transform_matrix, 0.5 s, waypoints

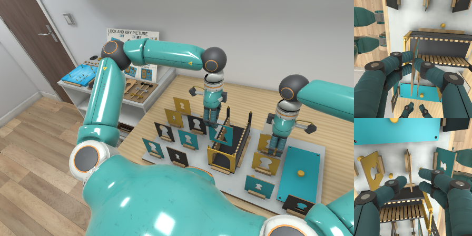R 405 -172 188, -11 1 -99, -99 -1 11, 18, tips 0 -18 146, 12 17 147, -12 17 147. L 388 40 252, -10 0 -99, 99 0 -10, 0, tips 0 8 144, 12 -6 146, -12 -6 146. Base. Camera -70 -161 798, 56 43 -71, 47 -87 -16
right matrix: 0.011 -0.994 -0.106 0.405 -1.000 -0.012 0.005 -0.172 -0.007 0.106 -0.994 0.188; gripper: 0.018; thumb: 0.000 -0.018 0.146; index: 0.012 0.017 0.147; middle: -0.012 0.017 0.147
left matrix: -0.004 0.995 -0.103 0.388 1.000 0.003 -0.004 0.040 -0.003 -0.103 -0.995 0.252; gripper: 0.000; thumb: 0.000 0.008 0.144; index: 0.012 -0.006 0.146; middle: -0.012 -0.006 0.146
base: 0.000 0.000 0.000

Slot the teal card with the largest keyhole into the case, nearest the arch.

right matrix: 0.011 -0.994 -0.106 0.405 -1.000 -0.012 0.005 -0.171 -0.007 0.106 -0.994 0.188
left matrix: -0.005 0.994 -0.111 0.373 1.000 0.004 -0.010 0.028 -0.009 -0.111 -0.994 0.210; thumb: 0.000 -0.018 0.128; index: 0.012 0.015 0.134; middle: -0.012 0.015 0.134
